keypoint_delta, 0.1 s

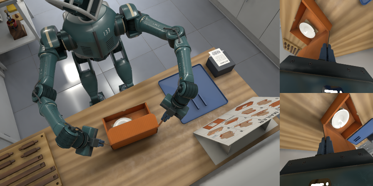R -197 924 232, 39 91 13, 23 -23 95, 3. L 86 924 344, -38 90 -22, 81 21 -55, 2. Base. Camera 1121, -3 89 46, 100 3 0

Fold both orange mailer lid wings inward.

R495501524501500478503504468 L488501519515500488520504480 B500500500
